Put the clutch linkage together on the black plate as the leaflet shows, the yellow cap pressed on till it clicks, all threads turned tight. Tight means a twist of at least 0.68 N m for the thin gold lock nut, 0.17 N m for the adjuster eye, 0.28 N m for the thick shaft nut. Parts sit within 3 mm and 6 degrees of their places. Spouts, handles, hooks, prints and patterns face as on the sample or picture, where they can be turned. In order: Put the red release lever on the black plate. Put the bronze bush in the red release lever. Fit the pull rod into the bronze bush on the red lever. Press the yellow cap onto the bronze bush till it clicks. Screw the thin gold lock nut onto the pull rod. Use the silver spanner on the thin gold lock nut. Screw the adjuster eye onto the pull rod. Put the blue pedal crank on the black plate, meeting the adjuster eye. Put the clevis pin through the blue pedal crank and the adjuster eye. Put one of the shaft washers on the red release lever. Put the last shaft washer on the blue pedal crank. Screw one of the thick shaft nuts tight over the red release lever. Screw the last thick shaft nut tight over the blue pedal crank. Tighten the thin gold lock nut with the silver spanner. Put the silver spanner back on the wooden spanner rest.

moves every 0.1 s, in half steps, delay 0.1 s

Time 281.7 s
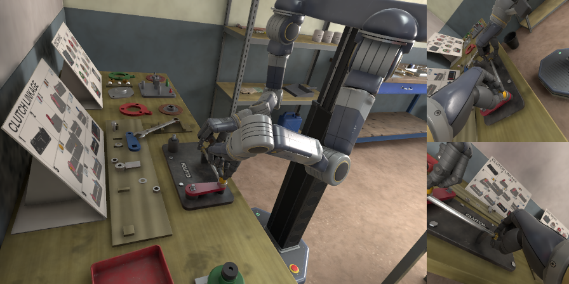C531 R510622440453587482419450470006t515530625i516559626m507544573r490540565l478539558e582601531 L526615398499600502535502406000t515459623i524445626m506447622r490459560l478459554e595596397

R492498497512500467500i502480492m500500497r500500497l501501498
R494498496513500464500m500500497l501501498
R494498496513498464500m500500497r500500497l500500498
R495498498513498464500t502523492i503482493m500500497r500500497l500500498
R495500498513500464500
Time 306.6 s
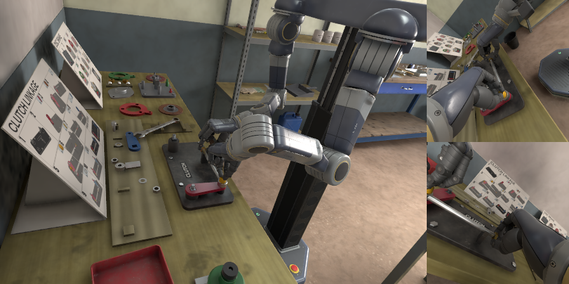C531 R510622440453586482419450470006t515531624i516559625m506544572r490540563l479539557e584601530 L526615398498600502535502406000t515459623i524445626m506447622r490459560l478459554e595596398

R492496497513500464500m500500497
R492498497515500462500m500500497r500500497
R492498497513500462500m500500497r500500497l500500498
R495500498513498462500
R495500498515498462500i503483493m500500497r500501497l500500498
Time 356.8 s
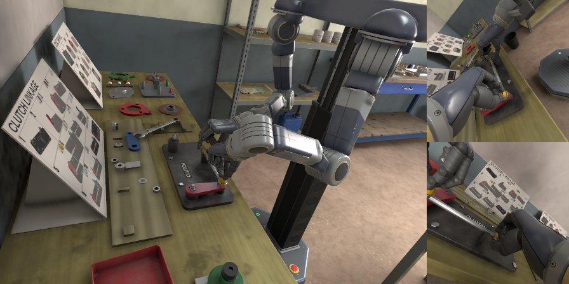C531 R510622439448583480423444471011t515528624i515564625m507543574r490540566l479539560e594599527 L526615398499600502535502406000t515459623i524445626m506447622r490459560l478459554e595596397

Rt500499500i500495500
Ri501495500
Rt500501500i500498499
R498500501501500497500t501509498i501492497m500500499r500500499l500500499
R496498500507500484500t502516496i503486494m500500497r500500497l500500497
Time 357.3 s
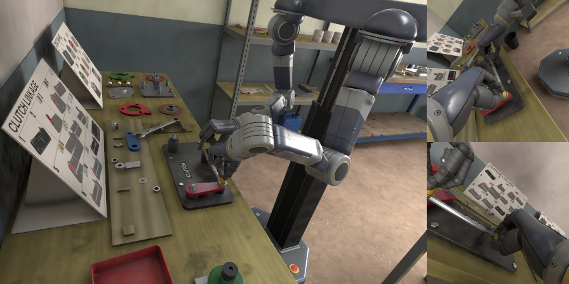C531 R510621439447582479423443471009t515528624i516559626m507543574r490540566l479539560e594599527 L526615398499600502535502406000t515459623i524445626m506447622r490459560l478459554e595596397

R493496499509502470500t502520494i503481492l501500497
R492496497512500465500i503482493m500500497r500500497
R494500496513498464500m500500497r500500497l501501498e350514509
R495502498515498462500t502520494i503484494m500500497l501500498
R495500498515498462500t502521493m500500497r500500497l500500498
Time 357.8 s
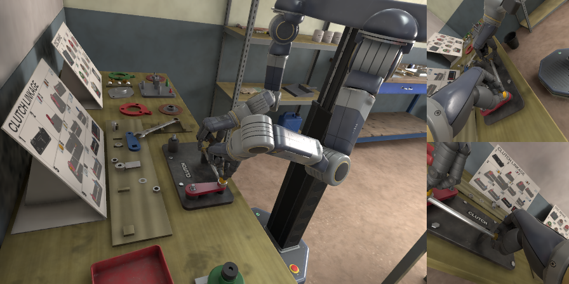C531 R509621439471595489411469467007t515528624i516557624m507544569r490540562l479540556e563602527 L526615398498600502535502406000t515459623i524445626m506447622r490459560l478459554e595596398

R495500498515500462500m500500497r500500497l500500498
R495500498515500462500
R496500495515500462500i502485494m500500497r500501497l500501498
R494500496512500461500
R495500498512500461500
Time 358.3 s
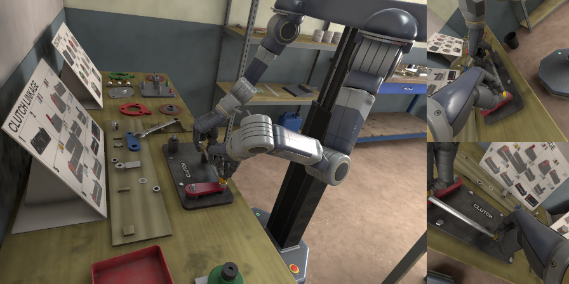C531 R509622439505600502407506465007t515528624i516557624m507544565r490541558l479540553e540595519 L526615398499600502535502406000t515459623i524445626m506447622r490459560l478459554e595596398

R495500498513500464500m500501498r499501499l500501499
R497500497508500477500
R499500498503500490500
Rr500501499l500501499
hold
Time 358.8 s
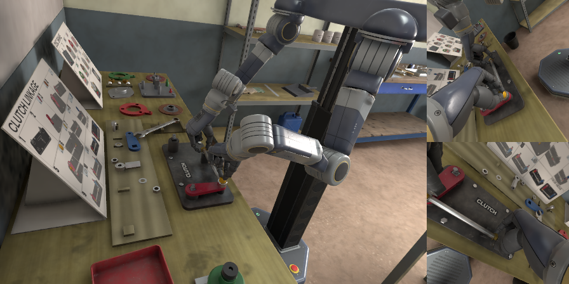C531 R509622439526596509410528466008t515528624i516557624m507545563r490542556l478542552e534592515 L526615398499600502535502406000t515459623i524445626m506447622r490459560l478459554e595596398

Rt501517495i502488496
Rt501507499i501495499
Rt500499500i500501500r500499501l500499501
Rt500498500i500502500
Rt500497500i499503500
Rt500497500
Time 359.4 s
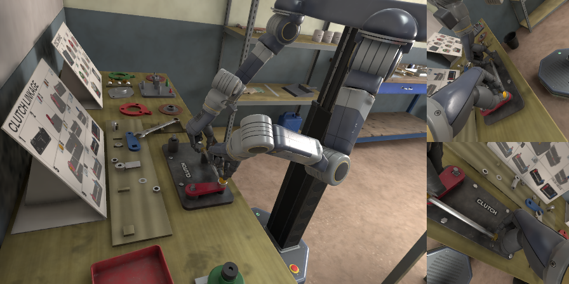C531 R509622438526596509410528466012t515526625i516559625m507545563r490541557l478541552e534592515 L526615398499600502535502406000t515459623i524445626m506447622r490459560l478459554e595596398

Ri499502500
Rt500501500i500503500m500500502r500500501l501500501
Ri500504500r500500503l501499504
Ri500504500m500499507r500499503l500500503
Rt500502500m499499504r500499507l501498505
Ri499502501m499499507
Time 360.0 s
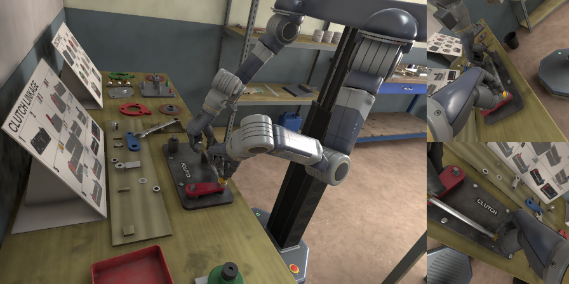C531 R509622438526596509410528466014t515526625i516564625m507544566r490541559l478541555e534592515 L526615398499600502535502406000t515459623i524445626m506447622r490459560l478459554e595596398

Rm499500505
R503498501496500510500i500501500r500500502l500500502
R505498502492500523500
R508500503487500538500m500500501
R509502505483500548500
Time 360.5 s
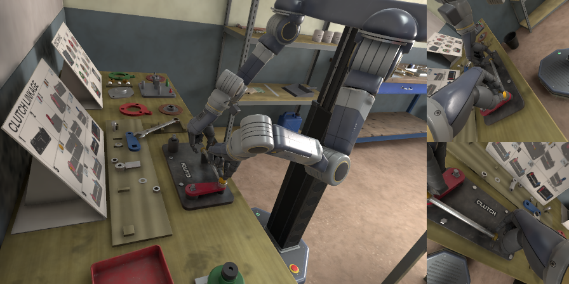C531 R509621439515599505408516465014t515527625i515567625m506544573r490540565l478539559e540595519 L526615398499600502535502406000t515459623i524445626m506447622r490459560l478459554e595596398

R510502504480500551500e592534545
R510502504480500551500m500500501
R508500503484500545500
R506498500487500538500r500500501e665510497
R504500498488502533500
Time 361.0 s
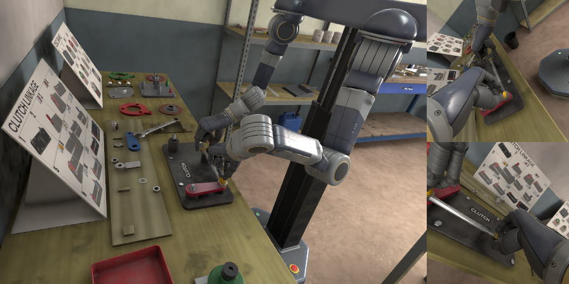C531 R510621439471595488411469467013t515527625i516567625m506543574r490540565l478539559e575602526 L526615398499600502535502406000t515459623i524445626m506447622r490459560l478459554e595596397

R503504503487502538500e630480496
R507506506486500545500e579480519
R509510505484500550500t500502499e526490537
R506510504483500553500e492500533
R503506501483500548500
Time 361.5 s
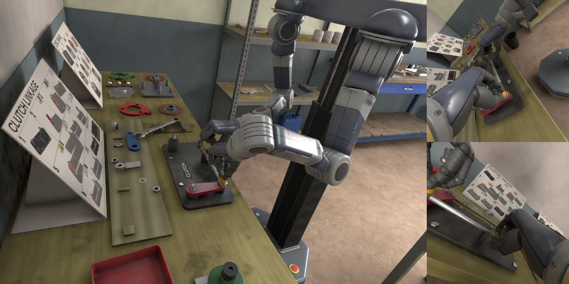C531 R511622439437574476430433474013t515527624i516567625m506543574r490540566l478539559e592599531 L526615398498600502535502406000t515459623i524445626m506447622r490459560l478459554e595596397

R502502499484500539500
R502500499489500526500t500499500
hold
R498498501499500503500
hold
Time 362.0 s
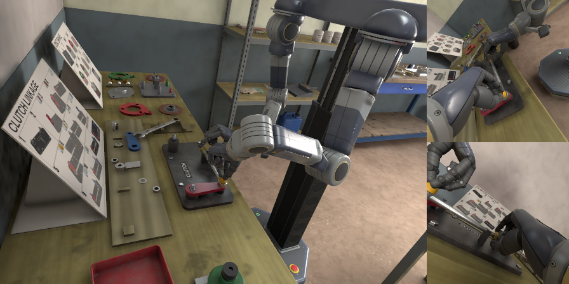C531 R511622439421554470450416481013t515527624i516567625m506543574r490540566l478539559e588600532 L526615398499600502535502406000t515459623i524445626m506447622r490459560l478459554e595596397

hold
R500502500498500505500t500504500i500496500
R500504500496500510500
R500502500497500510500i500496500
Rt500499500i500496500
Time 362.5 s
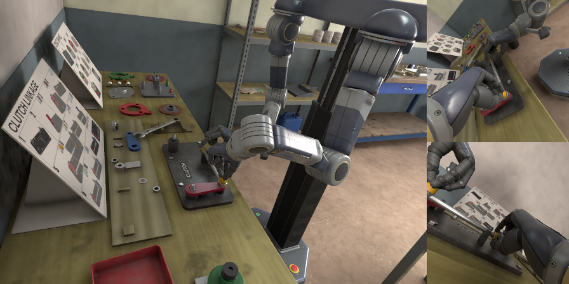C531 R511622439419550469453413483010t515529624i516564625m506543574r490540566l478539559e587600532 L526615398499600502535502406000t515459623i524445626m506447622r490459560l478459554e595596397

Ri500496500
Ri500495500
Ri500495500
R500500500501500497500t500501500i500499500
R497500499505500485500t501509498i501492497m500500499r500500499l500500499
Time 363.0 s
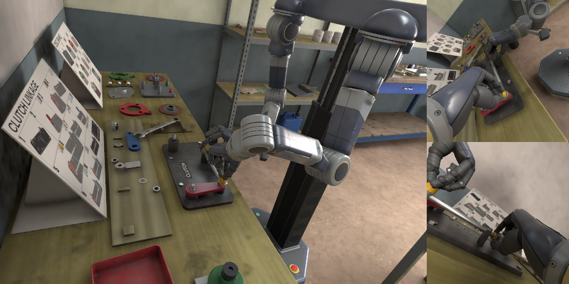C531 R511622439418548469455412483009t515528624i516559626m506543574r490540566l478539559e587600532 L526615398499600502535502406000t515459623i524445626m506447622r490459560l478459554e595596397

R496498500510500472500t502516496i503486494m500500497r500500497l501500497
R496496500512500465500t502520494i504481492
R496496500513500464500i503482493m500500497r500500497
R495496498514500466500t501520494i502482493m500500497r500500497l501500498e518496482
R495496498512500467500m500500497r500500497l500500498
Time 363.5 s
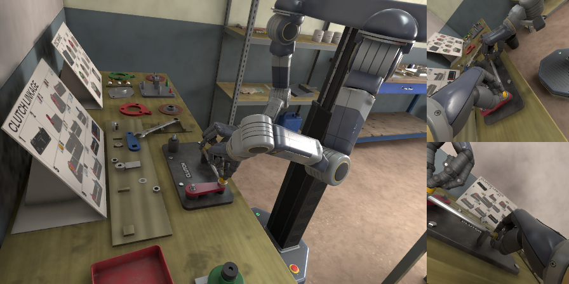C531 R510622439434571475433430475007t516529624i517558625m506543571r490540563l479539556e592599530 L526615398499600502535502406000t515459623i524445626m506447622r490459560l478459554e595596397

R493496499512500465500m500500497r500500497l500500498
R493496499513500464500t502521493i503484494m500500497r500500497l500500498
R495498498513500464500
R495500498513498464500m500500497r500501497l500501498
R495500498513498462500
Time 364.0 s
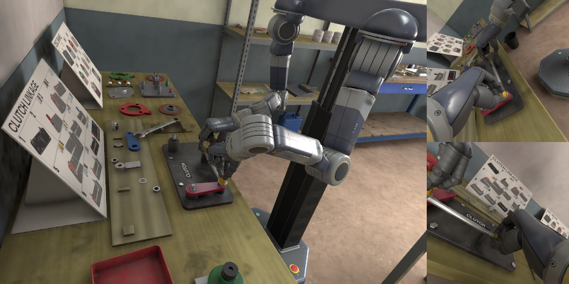C531 R509621439460590485415457469008t515527625i517556624m506544567r491540559l479539553e579602527 L526615398499600502535502406000t515459623i524445626m506447622r490459560l478459554e595596397

R497500497513500462500i502486494m500500497l500501498
R497500497513500464500t502524492i502483494m500501498r499501499l500501499
R495498498513498464500
R495498498513498462500
R495498498513500462500t502519494i503482493m500501499r500502499l500501499
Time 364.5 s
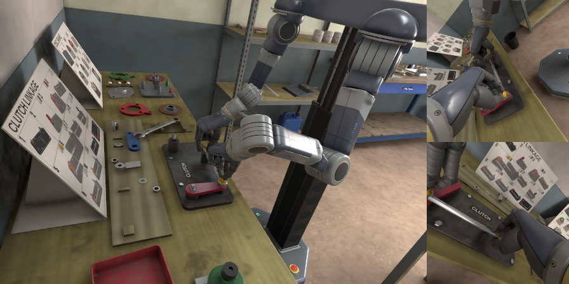C531 R509622439492600496407491465005t515531624i516557625m506545564r490541557l478541551e549599523 L526615398499600502535502406000t515459623i524445626m506447622r490459560l478459554e595596397

R492498497513500464500
R492500497513500464500
R495500498513500464500e446472473
R495500498512500465500
R494500496512500465500
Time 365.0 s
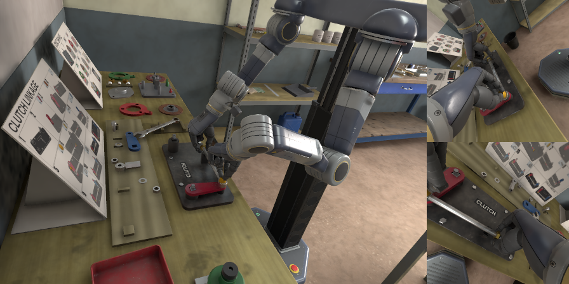C531 R509622439525596509410527466003t515533624i516555625m506545563r490543556l478542551e534592515 L526615398499600502535502406000t515459623i524445626m506447621r490459560l478459554e595596397

R495502498512500465500
R495502498512500467500
R493502499512500467500t502517494
R492502497512500465500 Lt501495499i499504498r500500499
R495504498512500467500 Lt501494498i499505498m500498502r500499499l501500499
